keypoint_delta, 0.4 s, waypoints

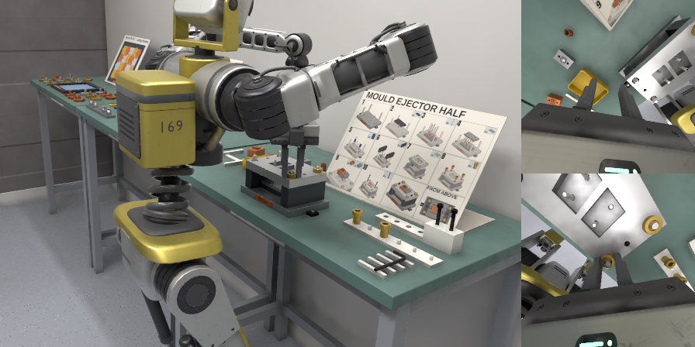R 90 382 1163, 0 100 0, 100 0 9, 23. L 105 311 1403, 1 100 0, -42 0 -91, 39. Base. Camera 488, 1 32 95, 100 -4 0

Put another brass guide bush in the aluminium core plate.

R500500500489500499511500501 L500500500 B500500500
